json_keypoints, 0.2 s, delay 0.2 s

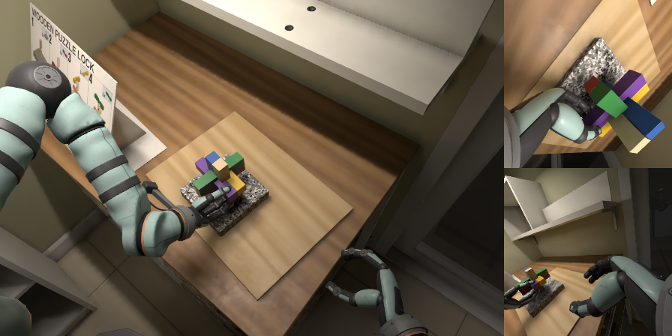R 478 -107 911, -13 88 -46, 99 16 3, 45, tips 13 10 104, 18 68 105, 4 69 105. L 488 171 839, 99 -12 -1, 1 -3 100, 19, tips 12 -24 104, 17 -55 105, 3 -55 105. Base. Camera 270 -147 1507, 38 40 -84, 66 -75 -6
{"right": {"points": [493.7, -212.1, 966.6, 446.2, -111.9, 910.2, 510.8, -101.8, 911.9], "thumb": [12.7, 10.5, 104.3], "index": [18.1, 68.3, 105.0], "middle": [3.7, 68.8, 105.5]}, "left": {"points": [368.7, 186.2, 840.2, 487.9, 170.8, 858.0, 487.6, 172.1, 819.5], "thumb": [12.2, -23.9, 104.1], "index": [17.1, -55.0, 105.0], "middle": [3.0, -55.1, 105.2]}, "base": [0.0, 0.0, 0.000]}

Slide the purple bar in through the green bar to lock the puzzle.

{"right": {"points": [493.6, -212.1, 966.7, 446.0, -112.0, 910.2, 510.9, -101.8, 911.9], "thumb": [12.9, 10.2, 104.3], "index": [18.1, 68.5, 105.0], "middle": [3.7, 68.9, 105.5]}, "left": {"points": [368.7, 185.9, 840.6, 488.0, 170.4, 860.0, 487.6, 171.9, 818.1], "thumb": [12.3, -22.0, 104.2], "index": [17.1, -57.6, 105.3], "middle": [2.9, -57.4, 105.3]}}
